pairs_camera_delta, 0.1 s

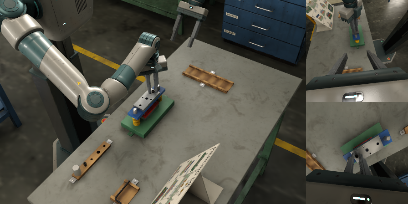R -1 -53 1525, 5 68 73, -97 21 -12, 18. L 128 -273 1561, -33 92 23, -81 -40 43, 79. Base. Camera 1214, -6 -67 -74

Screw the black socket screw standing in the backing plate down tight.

R: position x=+0 y=+0 z=+0 rotation rx=-1.9 ry=-22.9 rz=-25.0 | L: position x=+0 y=+0 z=+0 | base forward=+0 left=+0 turn_left=+0.0
